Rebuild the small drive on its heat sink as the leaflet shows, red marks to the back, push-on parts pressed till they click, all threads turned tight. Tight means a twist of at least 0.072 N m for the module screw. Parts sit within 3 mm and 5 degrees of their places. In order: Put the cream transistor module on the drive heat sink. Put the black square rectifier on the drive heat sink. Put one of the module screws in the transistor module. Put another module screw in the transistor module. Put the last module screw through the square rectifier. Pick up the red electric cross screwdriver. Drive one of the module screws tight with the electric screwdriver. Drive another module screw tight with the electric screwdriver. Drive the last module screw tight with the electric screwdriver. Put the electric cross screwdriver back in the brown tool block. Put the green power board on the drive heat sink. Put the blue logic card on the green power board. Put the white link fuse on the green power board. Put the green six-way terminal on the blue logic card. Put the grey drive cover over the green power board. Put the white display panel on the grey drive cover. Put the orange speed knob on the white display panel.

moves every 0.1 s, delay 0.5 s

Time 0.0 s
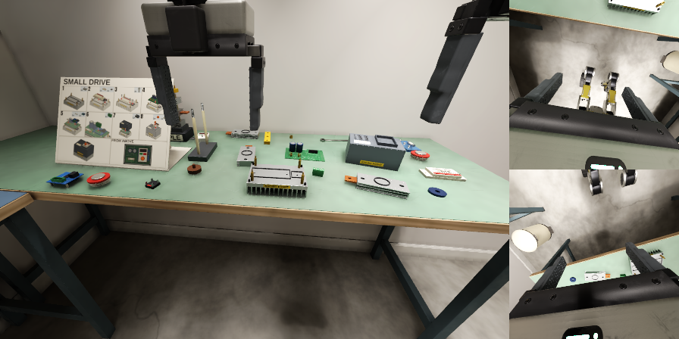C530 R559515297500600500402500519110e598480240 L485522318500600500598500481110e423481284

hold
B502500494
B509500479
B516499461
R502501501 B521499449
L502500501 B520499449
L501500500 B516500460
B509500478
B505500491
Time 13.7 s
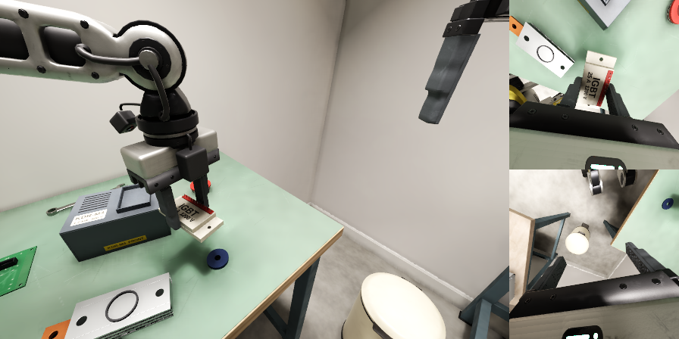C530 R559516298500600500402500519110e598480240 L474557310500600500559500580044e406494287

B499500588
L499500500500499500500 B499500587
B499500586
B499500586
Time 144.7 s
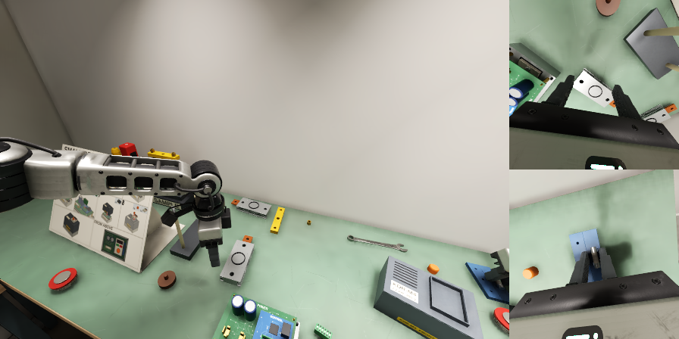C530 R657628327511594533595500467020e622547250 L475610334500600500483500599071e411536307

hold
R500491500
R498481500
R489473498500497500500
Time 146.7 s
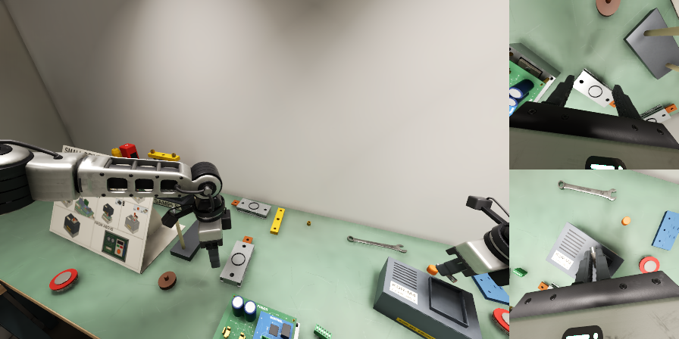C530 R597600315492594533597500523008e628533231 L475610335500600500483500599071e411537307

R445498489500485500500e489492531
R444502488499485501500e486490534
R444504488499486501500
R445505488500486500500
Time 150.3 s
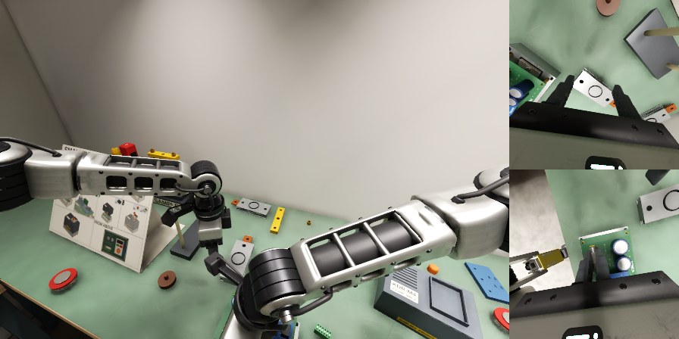C530 R488613293467594512535500594008e574537291 L475610335500600500483500599071e411536307

R501507500
R501505500
R501503500
R501502500
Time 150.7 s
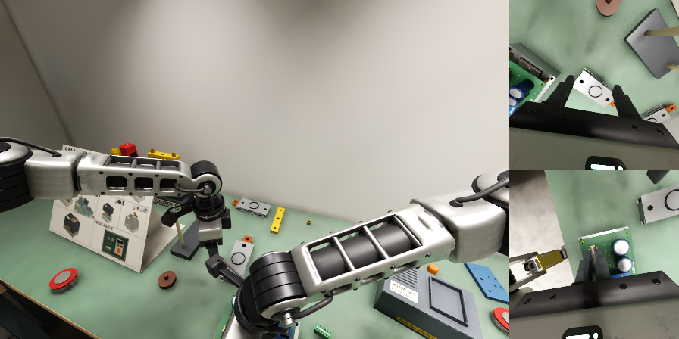C530 R488614293467594512535500594009e574538291 L475610335500600500483500599071e411536307

R501501500
hold
hold
R501501500499500499511
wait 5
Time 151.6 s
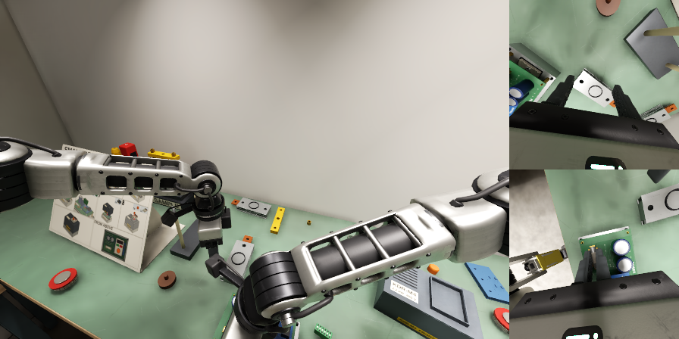C530 R489614292467594512535500594019e575538291 L475610334500600500483500599071e411536307

R500491500
R502481500
R511475502499501498500
R523475503498503496500
R539482505496506492500
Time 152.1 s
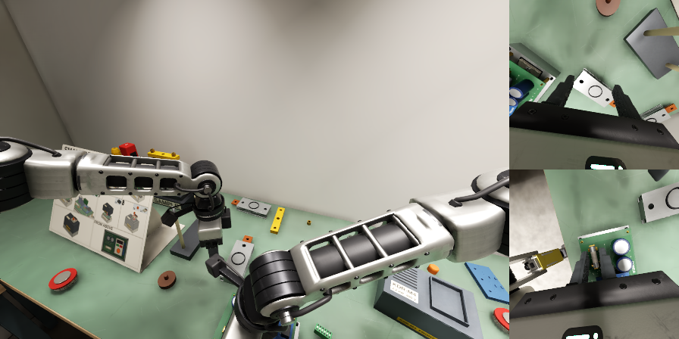C530 R489614292468594511535501594020e574538291 L475610334500600500483500599071e411536307

R552490506495507490500e531482485
R557495507494508489500e532484483
R558497507494508488506e528488483
R557505506494509487500e523493485
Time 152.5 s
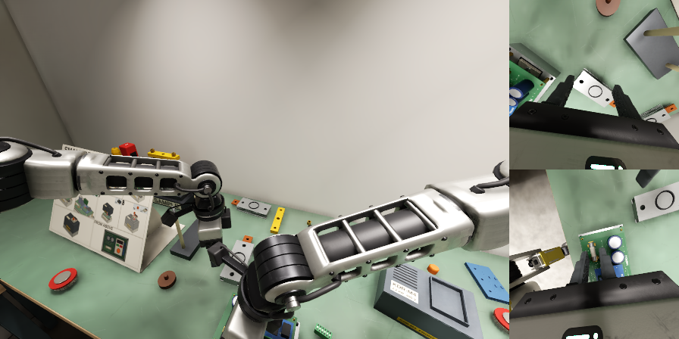C530 R494605293471595511537501593020e579531290 L475610334500600500483500599071e411536307

R553514506494510487500
R541526505495507491500
R526535503498502496500
R513535501
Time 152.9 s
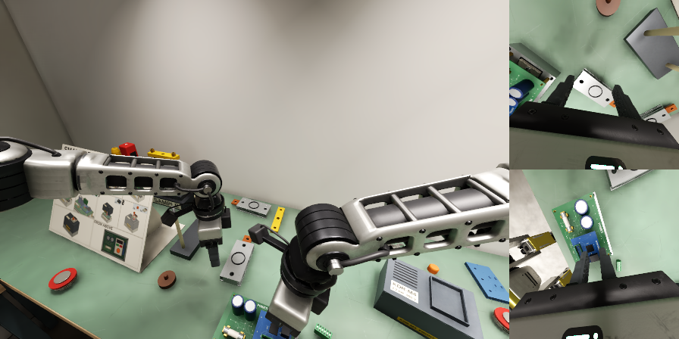C530 R517601296487599505547501588022e592525283 L475610335500600500483500599071e411536307

R505530501
R501521501
R500514500
hold
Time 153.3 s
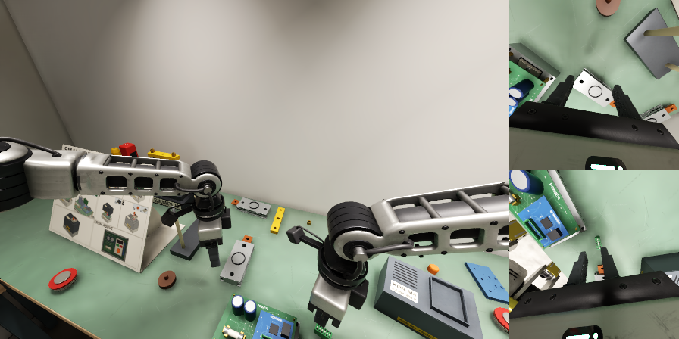C530 R534611298500600500555501583026e598528279 L475610334500600500483500599071e411536307

R500502500
hold
hold
R500506500
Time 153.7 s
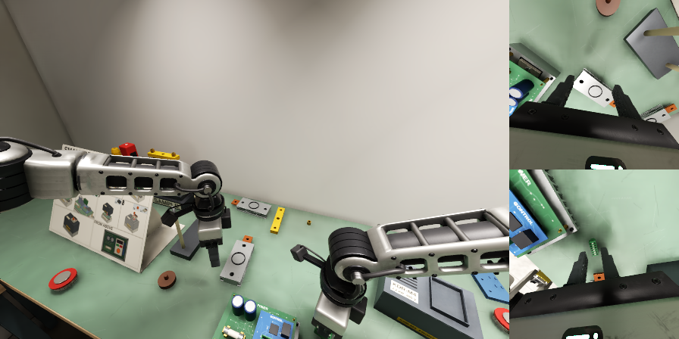C530 R536621298500600500555500583026e598534280 L475610334500600500483500599071e411536307

R500512499500501500500
R500515499
R499514500e495505504
R499511500
R500508500
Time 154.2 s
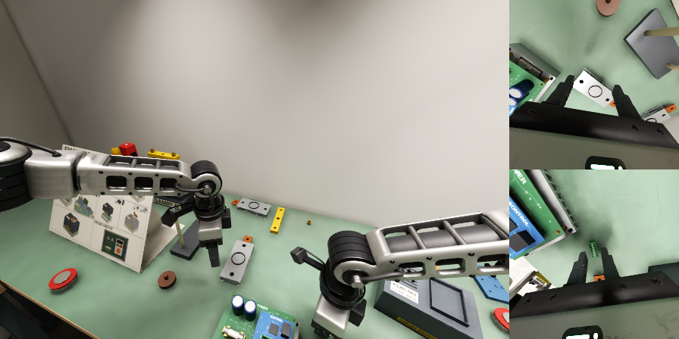C530 R536622298500600500555500583026e598535280 L475610335500600500483500599071e411536307

hold
hold
R500500500500500500481
hold
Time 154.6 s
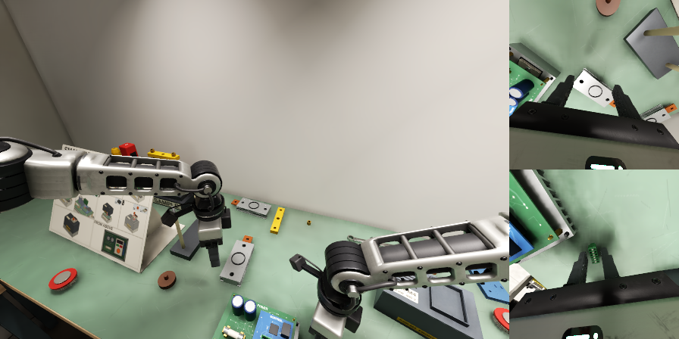C530 R535628298500600500556500583026e596538281 L475610334500600500483500599071e411536307

hold
hold
hold
hold
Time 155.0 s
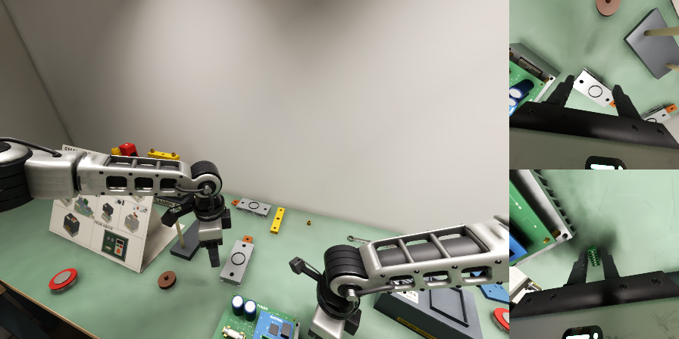C530 R535629298500600500556500583017e596538281 L475610334500600500483500599071e411536307

R500491500
R500480500
R500469501
R499463500
R497460499
R494461498
